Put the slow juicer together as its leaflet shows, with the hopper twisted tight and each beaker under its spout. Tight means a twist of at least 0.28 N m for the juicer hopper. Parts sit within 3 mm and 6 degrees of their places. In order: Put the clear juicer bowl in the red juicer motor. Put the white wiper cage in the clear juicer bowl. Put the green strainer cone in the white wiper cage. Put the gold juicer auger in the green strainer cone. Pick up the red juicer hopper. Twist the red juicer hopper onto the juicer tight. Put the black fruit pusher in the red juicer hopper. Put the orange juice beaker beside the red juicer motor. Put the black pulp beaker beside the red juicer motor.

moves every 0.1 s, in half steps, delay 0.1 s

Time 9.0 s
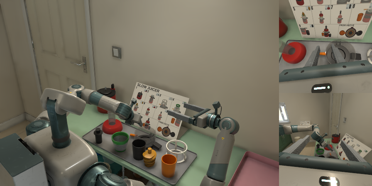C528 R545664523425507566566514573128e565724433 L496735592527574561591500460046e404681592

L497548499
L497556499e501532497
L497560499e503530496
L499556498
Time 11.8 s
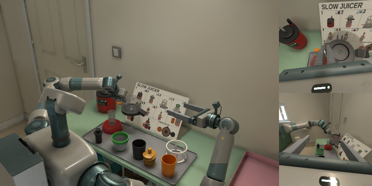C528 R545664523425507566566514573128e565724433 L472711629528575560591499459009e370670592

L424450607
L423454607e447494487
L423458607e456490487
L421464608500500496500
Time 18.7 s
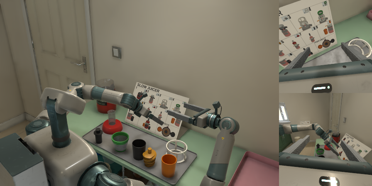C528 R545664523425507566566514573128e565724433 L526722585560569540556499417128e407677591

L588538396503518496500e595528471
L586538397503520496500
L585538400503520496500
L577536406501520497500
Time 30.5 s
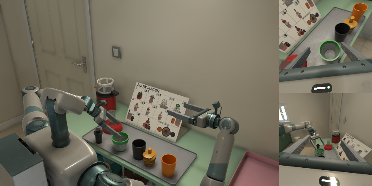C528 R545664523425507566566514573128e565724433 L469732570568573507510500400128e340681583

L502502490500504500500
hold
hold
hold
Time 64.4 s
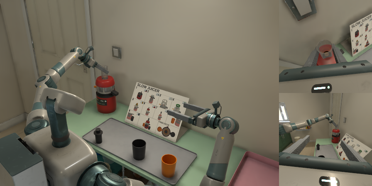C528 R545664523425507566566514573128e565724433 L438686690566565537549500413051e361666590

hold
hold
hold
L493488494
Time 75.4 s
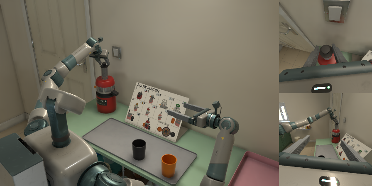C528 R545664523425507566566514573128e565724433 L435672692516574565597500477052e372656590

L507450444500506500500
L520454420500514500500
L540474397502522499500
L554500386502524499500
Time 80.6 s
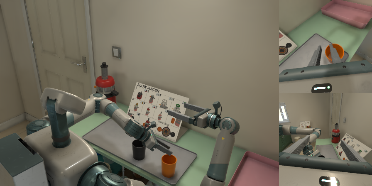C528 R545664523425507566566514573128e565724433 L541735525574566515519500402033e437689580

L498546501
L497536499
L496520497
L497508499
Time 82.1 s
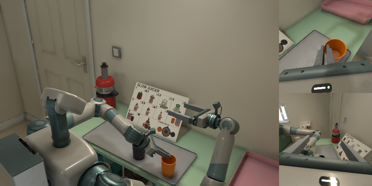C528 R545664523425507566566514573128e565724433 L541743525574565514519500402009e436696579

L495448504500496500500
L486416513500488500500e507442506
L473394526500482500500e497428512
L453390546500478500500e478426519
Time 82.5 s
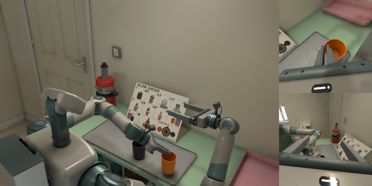C528 R546664523425507566566514573128e565724433 L541737526574565516521500402008e436692580

L435400564500478500500e455434526
Re499500503 L422418579500478500500e429444536
L413432588500480500500e411456540
L407448593500482500500e394468539
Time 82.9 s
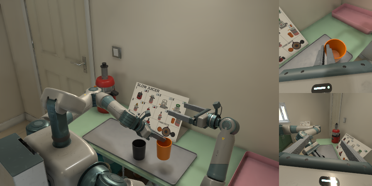C528 R546664523425507566566514573128e565724433 L531719536571565525534500406008e430680584

Re500498500 L403458595500484500500e383476538
L401468595500486500500e370484535
L401474595500486500500e367486528
L399480594500486500500e362494521
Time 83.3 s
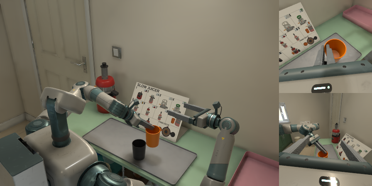C528 R545664523425507566566514573128e565724433 L515712552569565532543500409008e410675590

L399484594500488500500e357496512
L399486594500488500500e352500506
L399490594500490500500e356506495
L398494593500490500500e353508488
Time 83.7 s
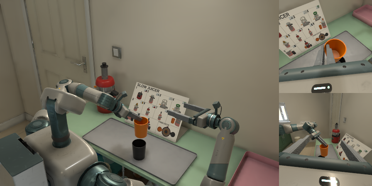C528 R545664523425507566566514573128e565724433 L498709569566565537549500413008e386673593

L396496593500490500500e355506478
L396500593500490500500e358506470
L398500593500490500500
L399502594500490500500
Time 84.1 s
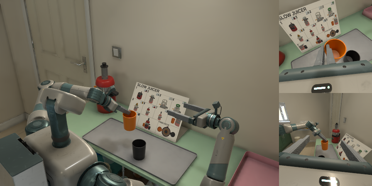C528 R545664523425507566566514573128e565724433 L481708585564565541554499416008e360674590

L398504593500490500500
L398506593500490500500
L400506594500490500500
L400508594500490500500
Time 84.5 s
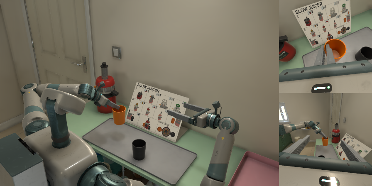C528 R545664523425507566566514573128e565724433 L463709602562565544559499419008e338676582

L400508594500490500500
L400510594502488499500
L400512594502488499500
L401514595500488500500
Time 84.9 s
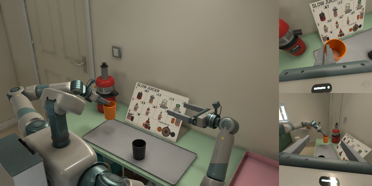C528 R545664523425507566566514573128e565724433 L446711618559565547563499422008e323677573

L402514597501488502500
L404516596501488502500
L407518597502488499500
L408520599502486499500
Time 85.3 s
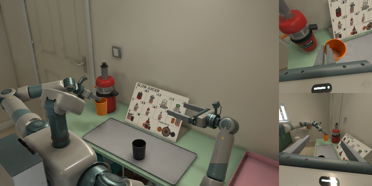C528 R545664523425507566566514573128e565724433 L429714635556566551568499427008e315677566

L408522601500486500500
L411524602500484500500
L415526605500484500500
L420528607503482501500
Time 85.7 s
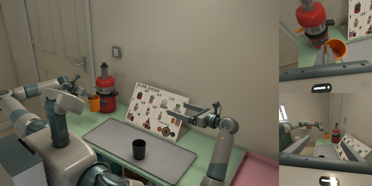C528 R545664523425507566566514573128e565724433 L414719653552565555574498432008e312677564

L425532608503480501500
L433536611501478502500e538508533
Re498498501 L442540616500476500500e549506543
L454544619500474500500
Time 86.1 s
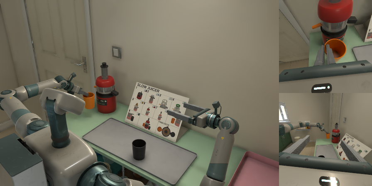C528 R545664523425507566566514573128e565724433 L400725672546565560581499441008e315678566

L466546620502472499500
L483546610503474501500
L496542595503476501500
L505532571501480502500
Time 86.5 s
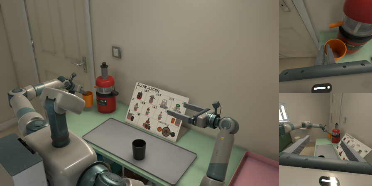C528 R545664523425507566566514573128e565724433 L394733693537565566588498453008e326680575

L508522549500484500500
L508510525
hold
hold
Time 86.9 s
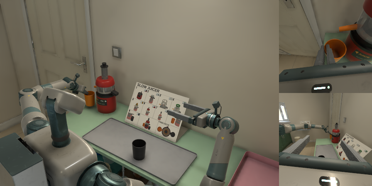C528 R545664523425507566566514573128e565724433 L394739704530566569592498462008e336683581

L501496497
hold
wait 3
L504494494
hold
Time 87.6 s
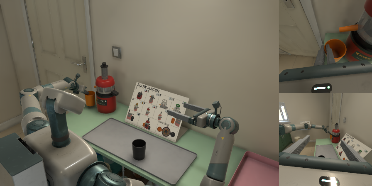C528 R545664523425507566566514573128e565724433 L394739704529566570593498463008e337683581

hold
hold
L513498514
L527502534499500498500
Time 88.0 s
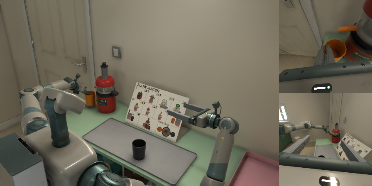C528 R545664523425507566566514573128e565724433 L395739704529566570593498463008e337683581

L538512548
L537520549
L525524535500498500500
L513522518
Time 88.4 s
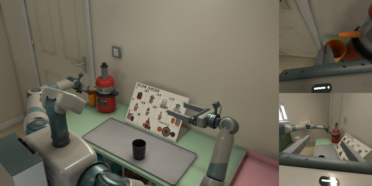C528 R545664523425507566566514573128e565724433 L400741711530566569592497462008e347685586

L504514505500500500500
hold
hold
hold
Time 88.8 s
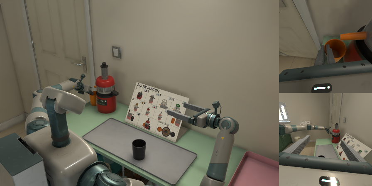C528 R545664523425507566566514573128e565724433 L402744714530566569593497463008e353687587

hold
L500498496500500500514
hold
hold
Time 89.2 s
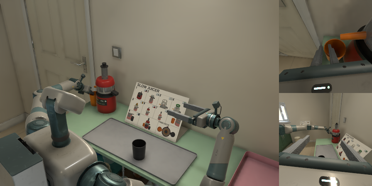C528 R545664523425507566566514573128e565724433 L402744713530566569593497462022e353687587

hold
L501482497
L501460497
L500442482500502500500
L499438452500508500500
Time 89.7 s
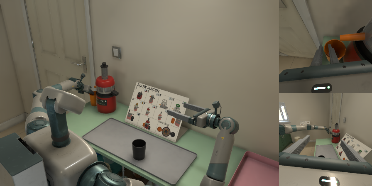C528 R545664523425507566566514573128e565724433 L402742714530566569593496462022e352687587

L501446418500514500500
L506458387501520502500
L517468368501522502500
L525476357500522500500
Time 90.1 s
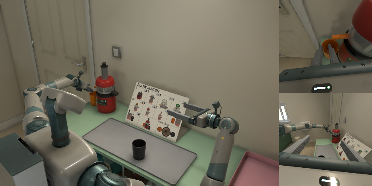C528 R545664523425507566566514574128e565724433 L402733703534566567590497457022e339682582

L536480357500522500500
L543482358498522501500
L551484361498522501500
L557484363498522501500
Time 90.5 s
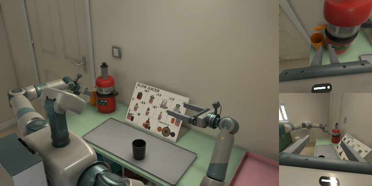C528 R545664523425507566566514573128e565724433 L407730679541566563584499446022e323680573

L562484364498520501500
L567486366498520501500
L573488368497518499503
L574490372498518501500
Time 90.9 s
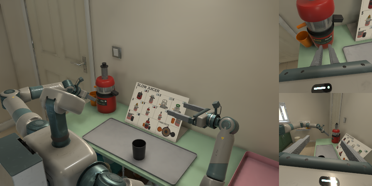C528 R545664523425507566566514574128e565724433 L417727656548566558577499437022e316678568

L580490374500518500500
L583490377500516500500
L587490379500516500500
Re499502503 L588492383498516501500e537500531
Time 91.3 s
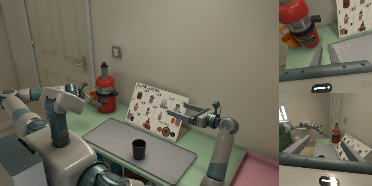C528 R545664523425507566566514573128e565724433 L430726635553567553571499430025e316678567

L589494385498514501504
L592494386500514500500
L596496384500514500500
L593498387500512500500
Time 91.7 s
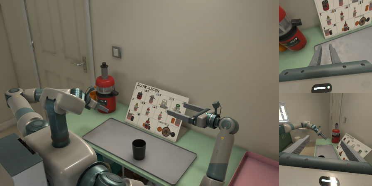C528 R545664523425507566566514573128e565724433 L446725616557567548565499424029e323678573

L595498391500512500503
L594500391500510500500e609506557
L597500392500510500500
L597500392500510500500
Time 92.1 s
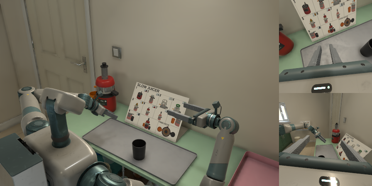C528 R545664523425507566566514573128e565724433 L462725597560567544560500420032e338680582

L597504392500510500500
L595506391500510500500e653512538
L593508392500508500500
L592506390500508500500
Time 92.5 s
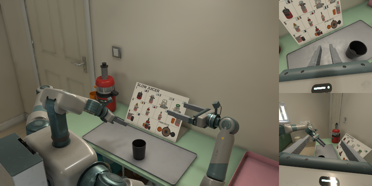C528 R545664523425507566566514573128e565724433 L479726579562567541555500416032e362682590

L589510389500506500500e667518512
L588512387500506500500e672520498
L581514391500506500500e664518487
L570514400500506500500e645522478
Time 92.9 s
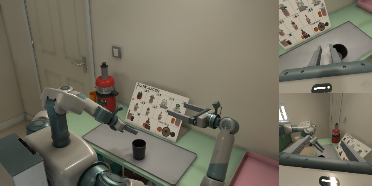C528 R545664523425507566566514573128e565724433 L495728560563567538552500414032e391685593

L554512417e617520476
L538508436e587516479
L522504458500502500500
L509502478
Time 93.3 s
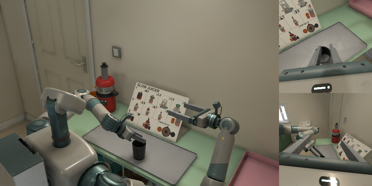C528 R545664523425507566566514573128e565724433 L505731545564567537549500413032e413688589

hold
hold
hold
hold
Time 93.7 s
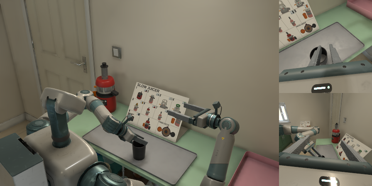C528 R545664523425507566566514573128e565724433 L507731542564567536549500413032e417688588

hold
L496500500
L496500502
L496500502
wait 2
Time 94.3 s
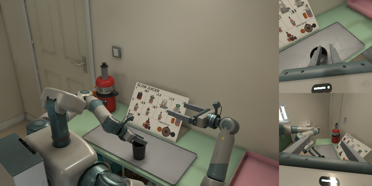C528 R545664523425507566566514573128e565724433 L507731543564567536549500413032e416689588

hold
L497516499
L496532500
L496548500
L497554499e488540499
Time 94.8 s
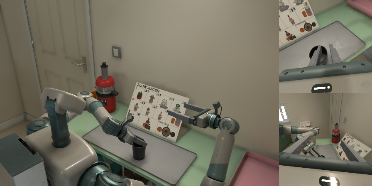C528 R545664523425507566566514573128e565724433 L506735543564567536549500413032e416691588

L497548499e488536499
L497536499e492528497
L497520499e492514502
hold
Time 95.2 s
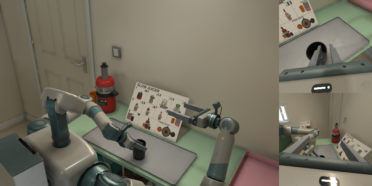C528 R545664523425507566566514573128e565724433 L506743543564567536549500413032e414697587

hold
L499498498500502500468
hold
hold
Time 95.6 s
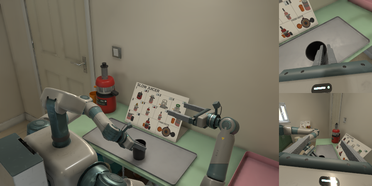C528 R545664523425507566566514573128e565724433 L506743543565567536548500412009e414697587

hold
L497496499
L495480503499498498500
L488462512
L471452542502492499500
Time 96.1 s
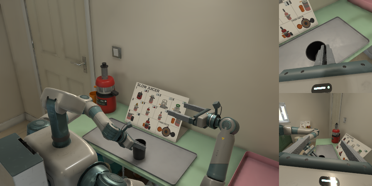C528 R545664523425507566566514573128e565724433 L506742543565567536549500413008e414697588

L451456574502486499500e426460522
L436464599500480500500e398464524
L431470610500478500500e386466521
L430474615501476502500e390472515
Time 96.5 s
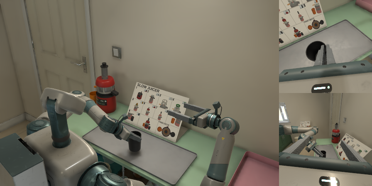C528 R545664523425507566566514573128e565724433 L498735556562567541556500417008e403691591

L431478617503474501500e393480508
L434482618503474501500e398480504
L435484619503474501500e400486499
L436488621500474500500e404486494
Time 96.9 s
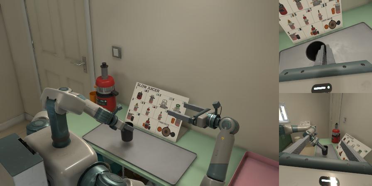C528 R545664523425507566566514573128e565724433 L487732576555567550567501426008e384686593

L437490620500474500500e414488492
L440494621502474499500e427488490
L443494622503474501500
L448498624503474501500
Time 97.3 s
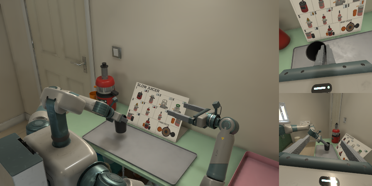C528 R545664523425507566566514573128e565724433 L476731598546567558578501437008e368684592

L450500623501476502500
L455504625500476500500
L458506626502478499500e475498494
L462510626503480501500
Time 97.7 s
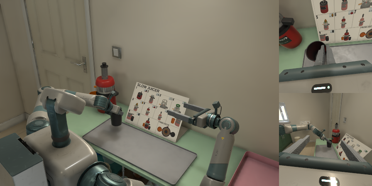C528 R545664523425507566566514573128e565724433 L468731619537568564586501449008e360684590

L467512626503480501500
L475516625503484501500
L483520623502486499500
L490522611502490499500
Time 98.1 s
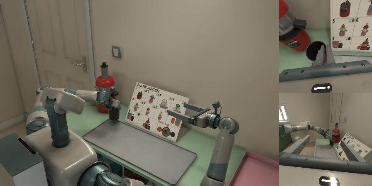C528 R545664523425507566566514573128e565724433 L463734642529567568591502459008e358684589

L494520596
L500514571502496499500e525502506
L503510547
L503504525
